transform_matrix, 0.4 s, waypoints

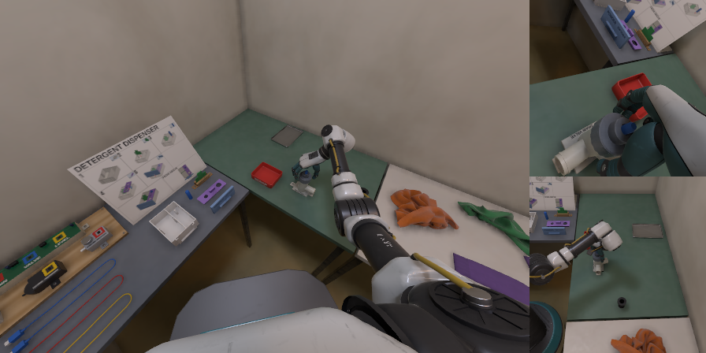R 548 -288 99, 0 0 -100, 23 97 0, 64, tips 15 7 125, 23 86 125, 6 86 125, -10 40 66, -22 39 60. Base. Camera 72 -17 719, 63 -11 -77, -17 -98 0
matrix: -0.973 0.229 -0.005 0.548 0.229 0.973 0.001 -0.288 0.005 0.000 -1.000 0.099; gripper: 0.064; thumb: 0.015 0.007 0.125; index: 0.023 0.086 0.125; middle: 0.006 0.086 0.125; ring: -0.010 0.040 0.066; little: -0.022 0.039 0.060
base: 0.000 0.000 0.000

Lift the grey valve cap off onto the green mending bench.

matrix: -0.514 0.858 -0.006 0.546 0.858 0.514 0.003 -0.288 0.006 -0.003 -1.000 0.100; index: 0.024 0.087 0.125; middle: 0.006 0.087 0.125; little: -0.021 0.039 0.060
